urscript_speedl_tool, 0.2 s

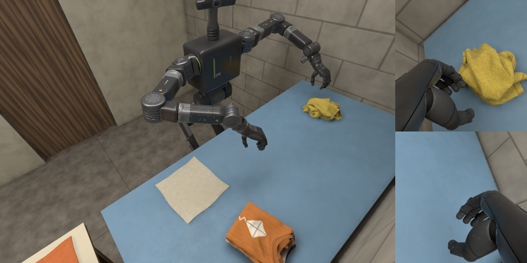R 182 739 666, 0 100 0, 100 0 5, 39, tips 15 20 124, 21 74 126, 4 74 125, -13 75 122, -27 76 109. L 675 780 1161, 0 100 0, -62 0 79, 40, tips 15 -20 124, 21 -74 125, 4 -74 125, -12 -74 122, -28 -76 109. Base. Camera 1712, -6 69 72, 100 9 0

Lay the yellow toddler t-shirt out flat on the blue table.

speedl(in_tool([0.000, 0.000, 0.000, 0.00, 0.00, 0.00]), a=5) # right
rq_move(150) # right
set_thumb([0.000, 0.000, 0.000]) # right
set_index([0.000, 0.000, 0.000]) # right
set_middle([0.000, 0.000, 0.000]) # right
set_ring([0.000, 0.000, 0.000]) # right
set_little([0.000, 0.000, 0.000]) # right
speedl(in_tool([-0.015, -0.026, 0.005, 0.00, 0.00, -0.32]), a=5) # left
rq_move(148) # left
set_thumb([0.000, 0.000, 0.000]) # left
set_index([0.000, 0.000, 0.000]) # left
set_middle([0.000, 0.000, 0.000]) # left
set_ring([0.000, 0.000, 0.000]) # left
set_little([0.000, 0.000, 0.000]) # left
set_base([0.000, 0.000, 0.00])
